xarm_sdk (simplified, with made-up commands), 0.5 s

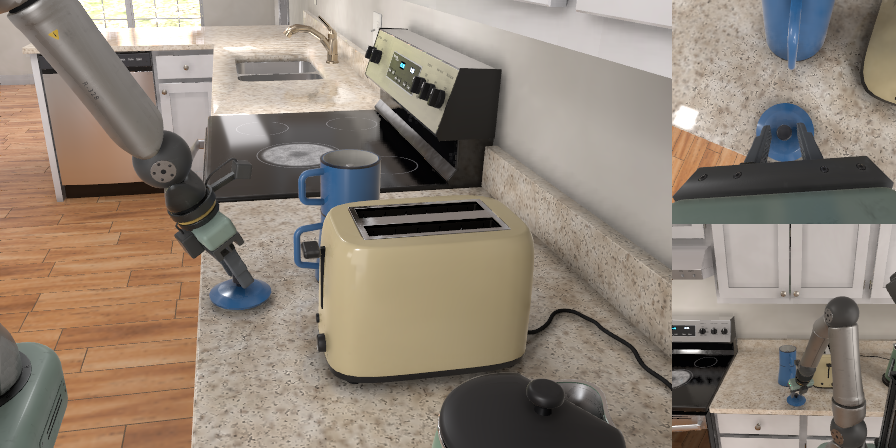R 204 -352 46, 19 -40 -90, -91 -42 0, 36. Base. Camera -680 -354 507, 90 -15 -40, -17 -99 0
arm.set_servo_cartesian([204.5, -351.9, 46.0, -180.0, -26.1, -64.9])
arm.set_gripper_position(281)
base.move(0.0, 0.0, 0.0)

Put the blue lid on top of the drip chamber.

arm.set_servo_cartesian([203.7, -351.3, 43.0, -179.9, -26.2, -64.9])
arm.set_gripper_position(96)
base.move(-0.2, 0.0, 0.0)
